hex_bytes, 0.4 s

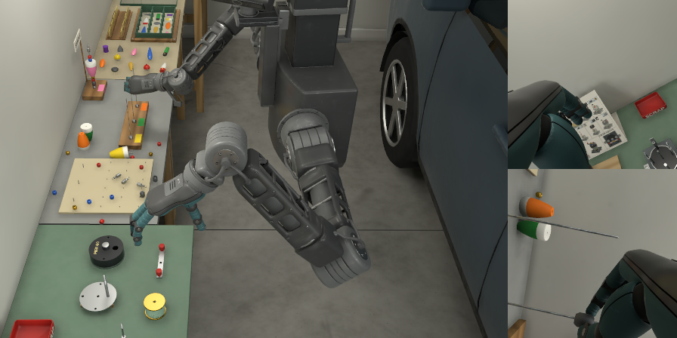R -397 1203 1845, -53 40 75, -84 -13 -52, 3, tips 15 34 125, 16 60 125, 7 44 66, -10 42 58. L -129 837 800, 0 100 0, 99 0 15, 96, tips 15 12 123, 21 -106 124, 4 -106 125, -13 -107 122. Base. Camera 1389, 2 65 76, 100 -4 0

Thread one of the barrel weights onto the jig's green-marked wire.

BA1778998800800800FF4800800800800800800800800800800800800800800800800800800000800800800800800800800800800800800800800800800
